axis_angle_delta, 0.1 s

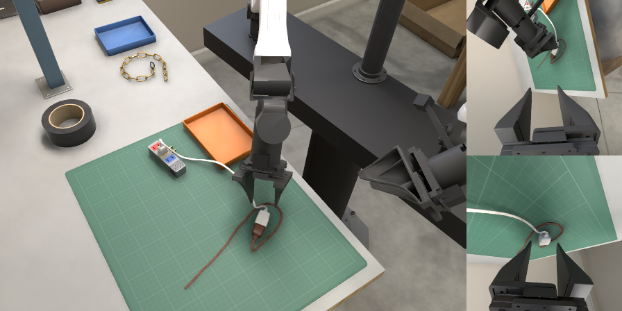R 419 110 40, 46 41 -78, -56 82 10, 48. L 333 264 203, 65 -43 -62, -58 23 -78, 50. Camera 787 445 783, -41 -48 -77, -77 64 1

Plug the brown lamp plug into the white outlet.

right position: -0.5 -0.6 3.1; rotation: 0.46 -0.70 -0.55 0.1; gripper: 4.8
left position: 0.0 0.0 0.0
